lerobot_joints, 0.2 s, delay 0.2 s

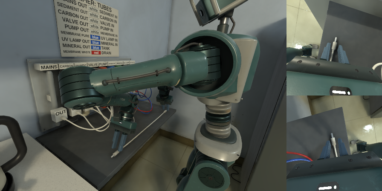R joints 75 48 -110 123 -121 95 -7, 318 -261 36, 0 -42 -91, -100 1 0, 24. L joints 77 49 -113 122 -119 93 -9, 324 268 36, -2 42 -91, 100 1 -1, 24. Torso joints 485. Base. Camera -10 631 427, 49 -82 -30, -85 -52 4
{"right_j1.pos": 74.7, "right_j2.pos": 48.0, "right_j3.pos": -110.5, "right_j4.pos": 123.1, "right_j5.pos": -120.9, "right_j6.pos": 95.0, "right_j7.pos": -7.1, "right_grip.pos": 22, "left_j1.pos": 77.1, "left_j2.pos": 48.7, "left_j3.pos": -112.5, "left_j4.pos": 121.9, "left_j5.pos": -119.1, "left_j6.pos": 92.7, "left_j7.pos": -8.7, "left_grip.pos": 22, "t1.pos": 485.1, "forward.pos": 0.0, "left.pos": 0.0, "turn_left.pos": 0.0}

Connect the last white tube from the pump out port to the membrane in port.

{"right_j1.pos": 74.4, "right_j2.pos": 47.7, "right_j3.pos": -110.6, "right_j4.pos": 122.5, "right_j5.pos": -121.1, "right_j6.pos": 94.7, "right_j7.pos": -7.4, "right_grip.pos": 22, "left_j1.pos": 77.0, "left_j2.pos": 48.6, "left_j3.pos": -112.7, "left_j4.pos": 121.6, "left_j5.pos": -119.4, "left_j6.pos": 92.4, "left_j7.pos": -9.2, "left_grip.pos": 22, "t1.pos": 485.1, "forward.pos": -0.1, "left.pos": 0.0, "turn_left.pos": 0.0}
